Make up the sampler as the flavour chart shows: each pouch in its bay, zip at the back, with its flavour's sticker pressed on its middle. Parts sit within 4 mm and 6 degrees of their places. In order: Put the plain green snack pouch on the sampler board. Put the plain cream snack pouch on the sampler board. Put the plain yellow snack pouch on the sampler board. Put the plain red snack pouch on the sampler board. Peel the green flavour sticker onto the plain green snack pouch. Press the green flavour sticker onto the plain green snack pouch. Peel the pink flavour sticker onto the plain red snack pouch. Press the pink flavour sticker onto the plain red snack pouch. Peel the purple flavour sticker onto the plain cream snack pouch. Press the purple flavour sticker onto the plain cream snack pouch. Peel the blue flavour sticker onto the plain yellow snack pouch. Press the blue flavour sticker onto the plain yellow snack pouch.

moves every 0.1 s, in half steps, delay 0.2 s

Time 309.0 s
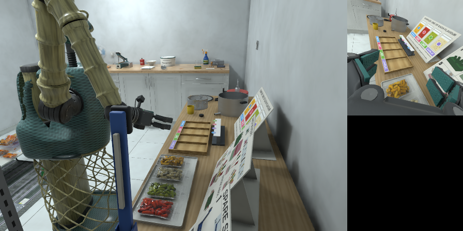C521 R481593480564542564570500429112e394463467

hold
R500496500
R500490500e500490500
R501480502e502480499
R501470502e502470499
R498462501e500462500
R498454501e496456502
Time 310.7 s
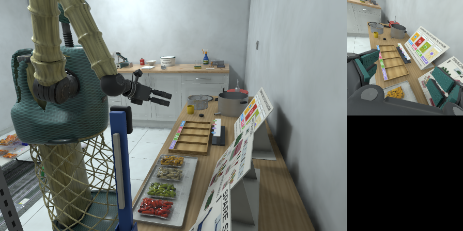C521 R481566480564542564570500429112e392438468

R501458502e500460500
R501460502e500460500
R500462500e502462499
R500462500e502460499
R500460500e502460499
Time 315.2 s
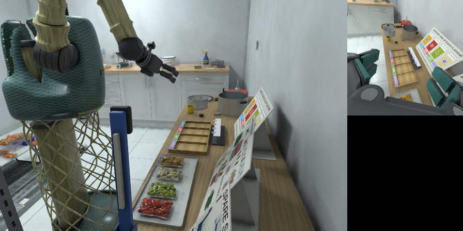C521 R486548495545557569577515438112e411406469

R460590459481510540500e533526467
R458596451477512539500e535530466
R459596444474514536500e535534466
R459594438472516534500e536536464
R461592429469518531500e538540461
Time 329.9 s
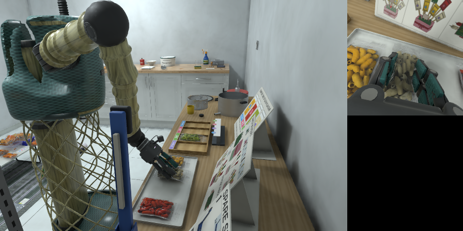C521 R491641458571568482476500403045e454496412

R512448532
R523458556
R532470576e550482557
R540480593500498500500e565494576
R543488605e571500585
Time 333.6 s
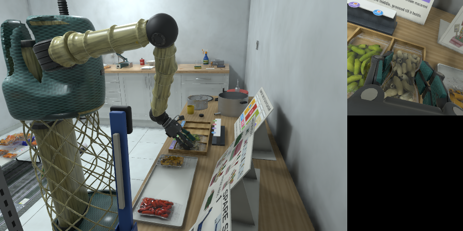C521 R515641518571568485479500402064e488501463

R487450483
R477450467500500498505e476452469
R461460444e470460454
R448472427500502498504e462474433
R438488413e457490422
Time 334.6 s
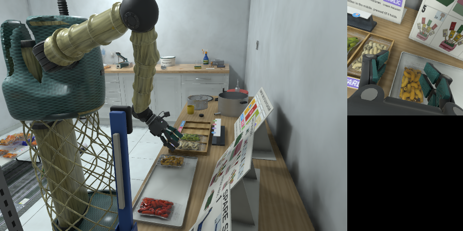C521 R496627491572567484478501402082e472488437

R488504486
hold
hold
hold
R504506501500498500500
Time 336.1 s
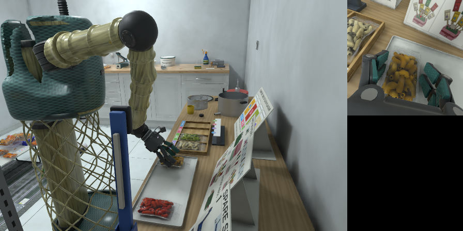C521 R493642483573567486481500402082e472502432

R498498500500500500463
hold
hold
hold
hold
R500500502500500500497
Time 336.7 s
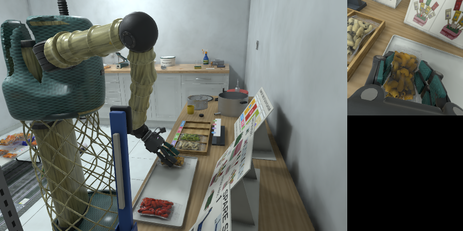C521 R493643483573567486481500402048e472502432

hold
R500500500
hold
hold
hold
hold
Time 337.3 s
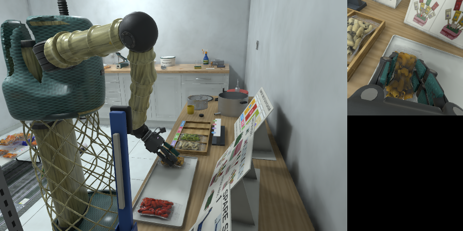C521 R493643483573567486481500402044e472502432

R500492502
R500482502e499480502
R500466502e494464501
R501454506e489454499
R507450519e494454508
R514452538e507458527
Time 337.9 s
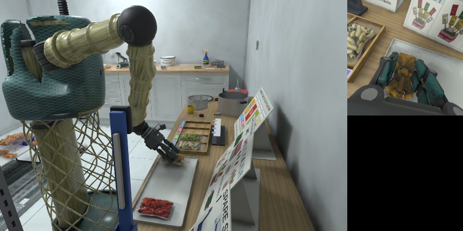C521 R493637484573567486481500402044e471498432

R524462568e526474551
R535474594e541490572
R539484610e551498588
R540488616500502500500e552504598
R541492620e548508597
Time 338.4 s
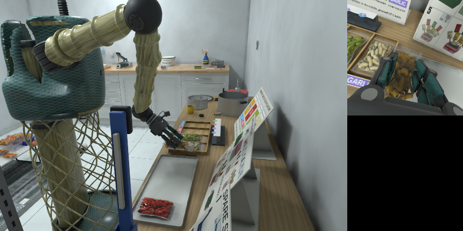C521 R499627501573567486481500402044e475489442

R541496620e542512599
R541498620e537512602
R541500620e531514597
R541500620e526516594
R543502619e522518595
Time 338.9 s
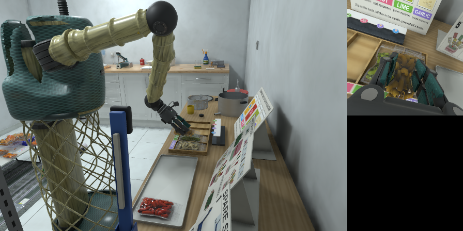C521 R511626533573567484480500402044e488492470

R541506620502500500500e520522592
R541506620
R541508620
R540512616500500500500
R537510604e504530581
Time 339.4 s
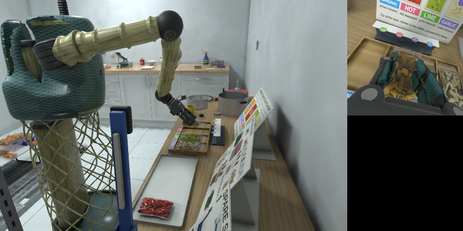C521 R522627567573567484479500402044e494497496

R531510589e501520568
R522506562
R511504536
R506502515
hold
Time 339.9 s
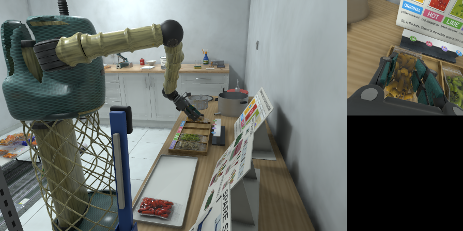C521 R530630591572567484478500402044e495505517

hold
hold
hold
R500506500
R502512500500502500500
R504524499
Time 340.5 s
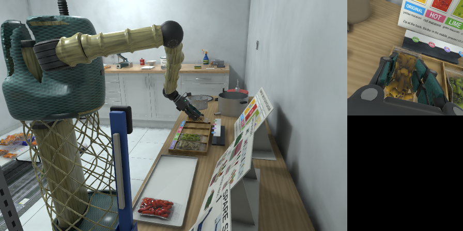C521 R531631592573567484479500402044e495506518

R504532499
R502536500
R500534500
R498526500
R498516500500500500520
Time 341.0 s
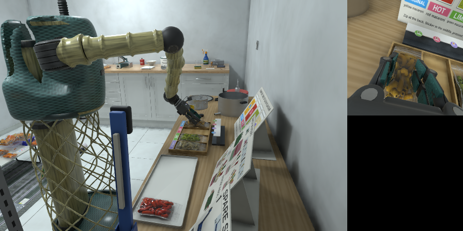C521 R532638591573567484478500402044e495512519

R500506500
R500502500
hold
hold
hold
R500492500
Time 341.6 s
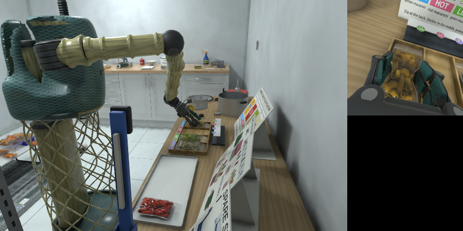C521 R532642592573567484478500402064e495515520

R500482500500500500504
R500468498e499470494
R498456492500500500508e498460490
R492452475e497456474
R484456453e497456457
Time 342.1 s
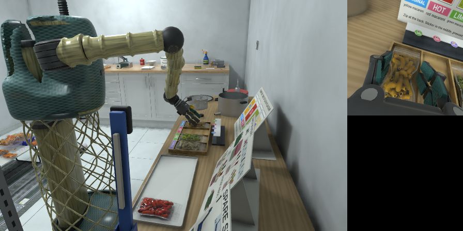C521 R532637591573567484478500402071e495512519

R476468422500500500503e498460435
R470480398500502500504e497464422
R466488385e493468417
R465492379e489470410
R462494376e486474405
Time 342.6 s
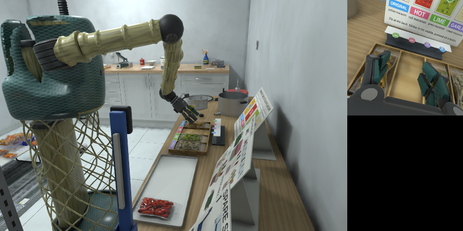C521 R526627572573567484478500403076e495500505

R462494376500500500504e481478404
R462494376e477480403
R462496378e473482404
R462498378498502500500e469484403
R464496377498502500503e462484400
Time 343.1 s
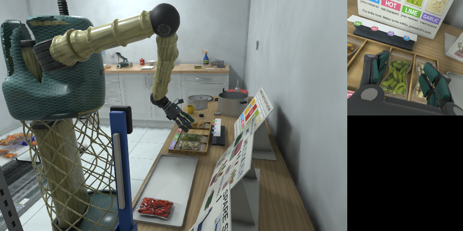C521 R515626538573567484478501402080e490493478

R462498378e456486402
R462498378e449486399
R462500378e443486397
R462498378500500498503e437484399
R460500376e431482402
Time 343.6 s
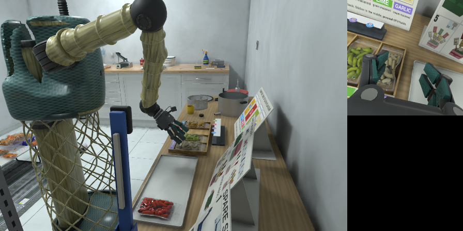C521 R505625503572567484478500402083e479488450

R462500378498502500500
R462502378
R462502378e406484407
R462504378e407482419
R462504378e405480427
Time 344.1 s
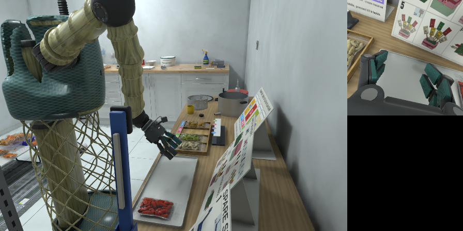C521 R495626469573567483478500403086e458484421

R462504378e403480436
R463504379e405482444
R463506379e411484453
R463508379e418484461
R466508391e430488470
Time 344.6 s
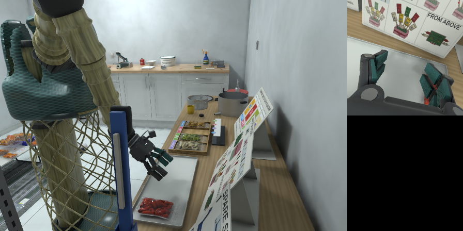C521 R484627435573567484478500402086e431479401

R470506409e443492478
R479502435e447500479
R488502462e446508477
R496500483e467508486
hold
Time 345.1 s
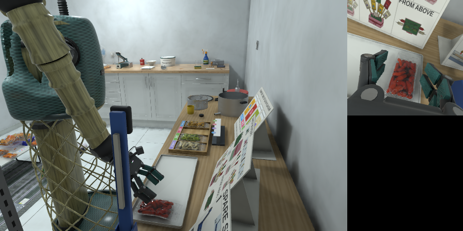C521 R477629410573567484478500402086e411476392

hold
hold
hold
hold
hold
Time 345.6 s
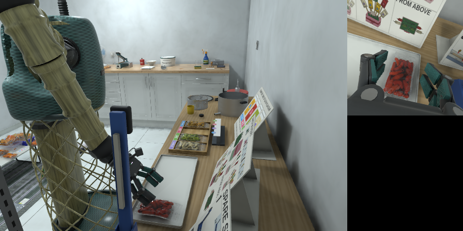C521 R476629409572567483477500403086e407477390

R500498502
hold
hold
hold
R502504501500502500500
R506514500
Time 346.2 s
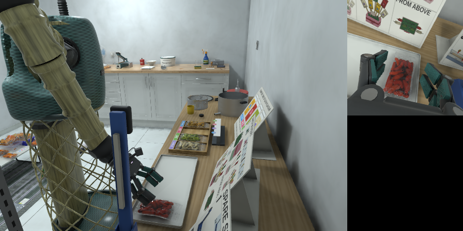C521 R476629409572567483477500403086e407477390

R510528498500504500500
R511538495500506500500
R507544496
R504542501
R500532502e499540490
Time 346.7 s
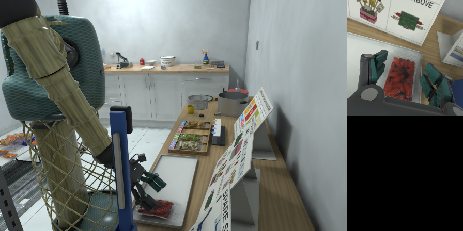C521 R479636408572567481474500403086e408484388

R499520502e500524494
Re497512497
hold
R498500500
R500500500500500500460
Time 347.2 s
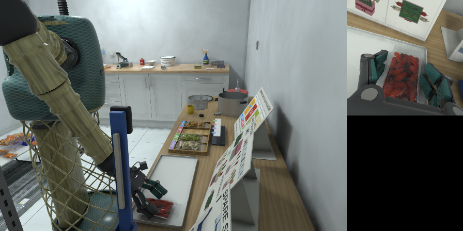C521 R479643408572567481474500403086e407493385

hold
hold
hold
R499498502500500500497
hold
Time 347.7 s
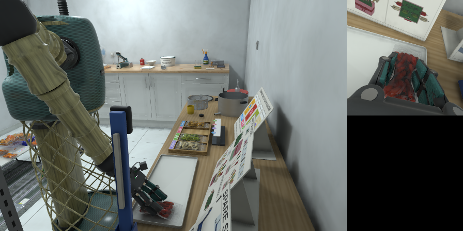C521 R479643408572567481474500403046e407493385

hold
hold
hold
R500492502
R500482502
R500468502e509462512
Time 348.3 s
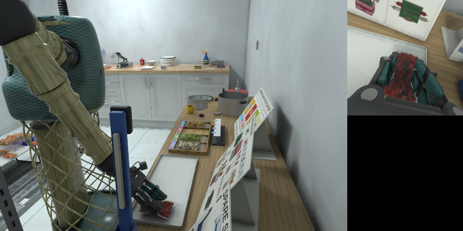C521 R479642408572567481474500403044e407493385

R501454506e511450518
R505448521e514450521
R512452538e522456523
R521462565e538474525
R527476590e552492524
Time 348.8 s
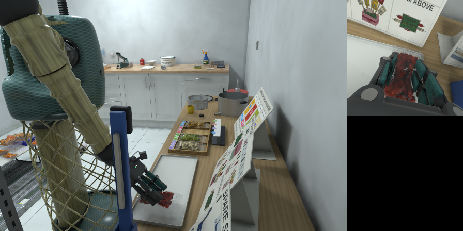C521 R479632411572567481474500403044e409483389

R531486606e567508526
R534490615500498500500e576516530
R535492619e587520540
R535492621e593520548
R535494619e595520556
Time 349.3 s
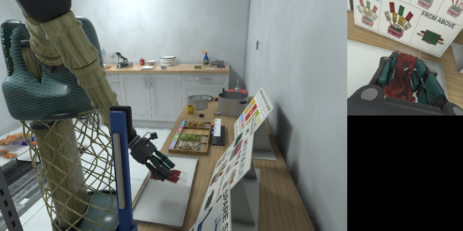C521 R487627438572567481474500403044e424481396

R535496619e597520566
R535496619e598518574
R535496619502496500500e594518583
R535498619e588516587
R535500619e583520590
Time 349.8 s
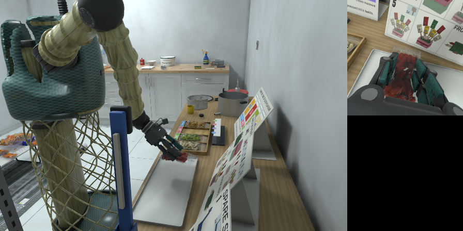C521 R497626471572567481474500403043e452486414

R535500619e578520594
R535500619e573516599
R535502619500498500500
R535502619
R535502619e551522601
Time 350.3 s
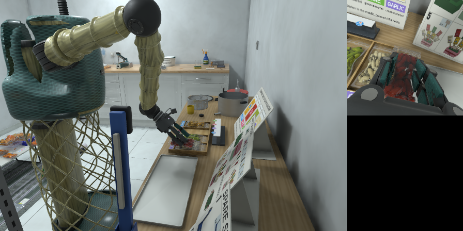C521 R507626503572567482475500403043e475491440

R534504617e545518604
R535506619e540520599
R533506620500498500500e535522594
R534506617e529524596
R534508615502496500500e523524591
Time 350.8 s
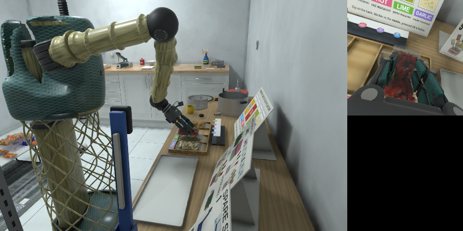C521 R516627536572567482476500403043e488497468

R531508604e518522584
R525508589
R518506561
R511502536
R504500517
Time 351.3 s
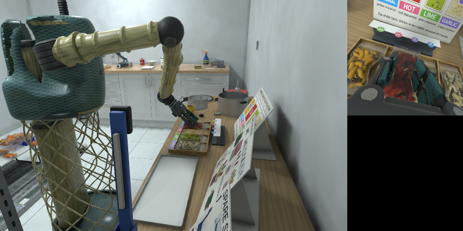C521 R525630564572567483477500403043e494503492

hold
hold
hold
hold
hold
R500500498
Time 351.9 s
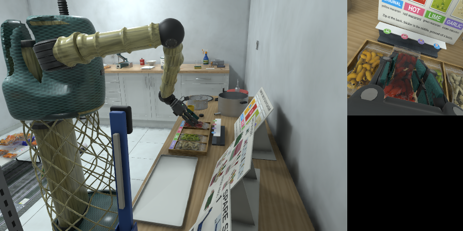C521 R526630568573567483478500403043e495504496

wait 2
R500500500
hold
R500500500
R500506500
R502512500
R502524500
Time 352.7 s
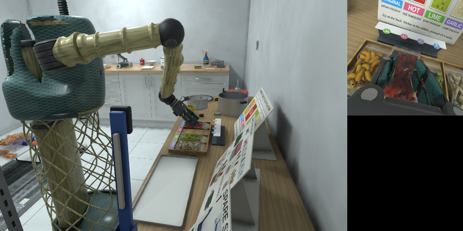C521 R526630567573567484478500403043e495504496

R500532498500498500500
R500536498
R500534500
R499526502
R498518500500500500520
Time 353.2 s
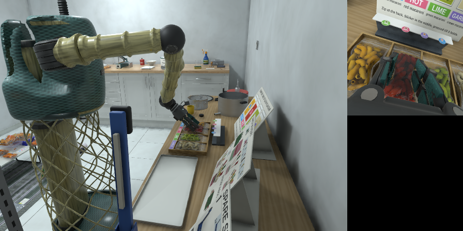C521 R526638567573567484478500402043e496510496

hold
R500502500
hold
hold
hold
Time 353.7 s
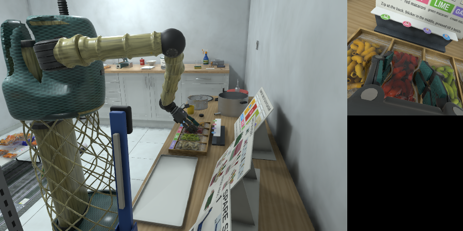C521 R526642567573567484478500402064e496514497

hold
R500492500
R500482500500500500503
R500468502e498470499
R503458503500500500497e496462501
R517450508
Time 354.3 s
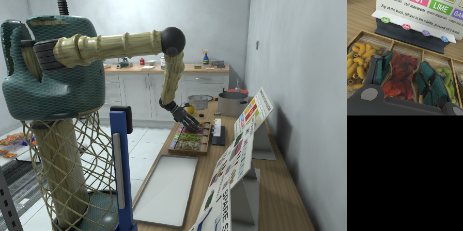C521 R526639567573567484478500402066e496512497

R532450512500500500484
R553458520500500498500
R571470525500500498487
R581482533500500498500
R585490534500500498497
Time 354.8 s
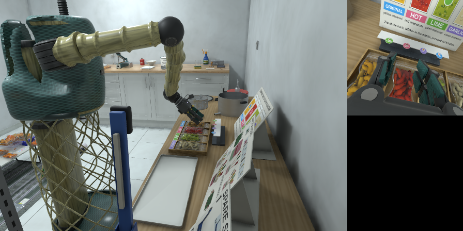C521 R535627571573566484479500402047e495503497

R576498532500500498500e503510534
R565502527
R546504519
R528504511
R511502503500500498500
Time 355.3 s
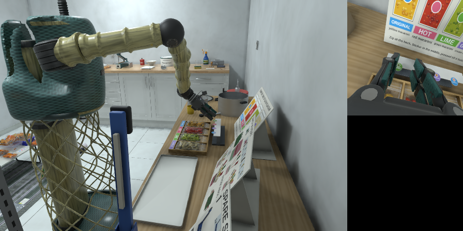C521 R556625579574565483478500402036e495504504

hold
R500500500
hold
hold
R500504502
R501506504
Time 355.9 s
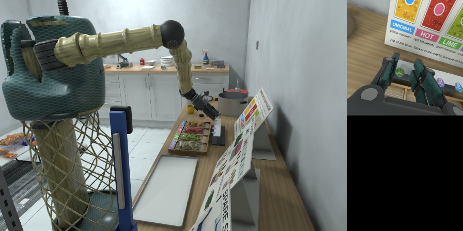C521 R558626580574565483478500402036e495506505

R501512506500498500500
R504516507
R505516505
R507514502
R506510499
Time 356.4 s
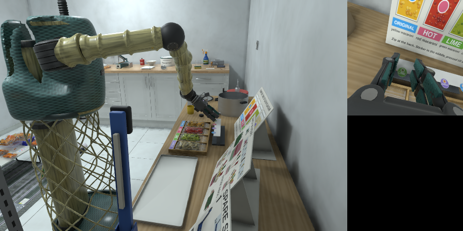C521 R559629581575565484479500402036e496508506

R504506499
R504506499500500500487
hold
hold
R506504499
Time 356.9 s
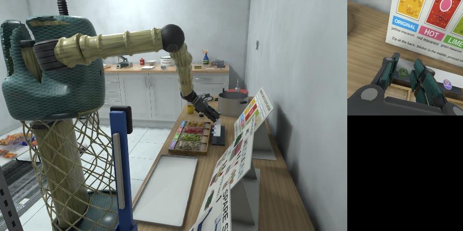C521 R560630581574565483479499402033e496510507

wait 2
R506500499
R504496499
R500484498
R492474494
R475470482
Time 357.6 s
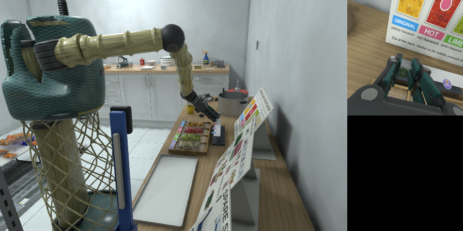C521 R560630581574565483479500402024e496509507

R459470467
R443478448
R429490434e492470444
R422500423500502500500e491478442
R420508421e491486442
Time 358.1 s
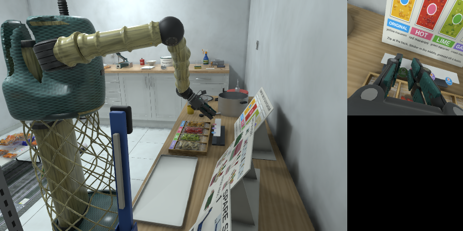C521 R551623574575565484479500402024e495502499

R420518421e492498444
R422522423e492506446
R429524432e494510452
R440524443e495514464
R459522459e496512478
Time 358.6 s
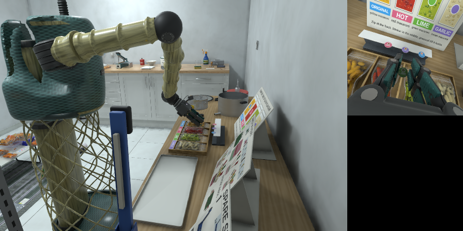C521 R530626553575565484479500402024e492499483

R475514475
R489506488
hold
hold
R499500502
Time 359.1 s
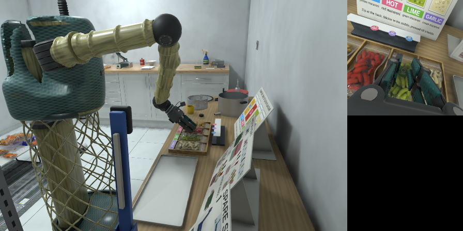C521 R520630542575565484478500402024e491501476

hold
hold
hold
R499500502
hold
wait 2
